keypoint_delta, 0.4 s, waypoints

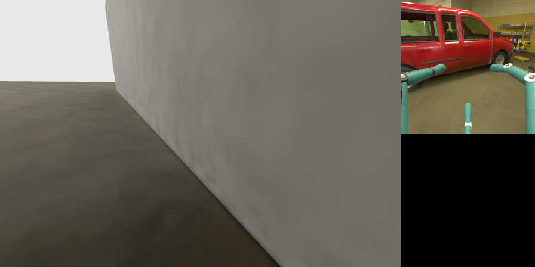R 1402 -286 -886, -36 17 -92, -77 49 40, 103, tips 0 -58 199, 50 29 200, -50 29 199. Base. Camera 898, 1 32 95, 100 -2 0

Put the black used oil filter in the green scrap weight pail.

R500500500500500500500500500 B615497456
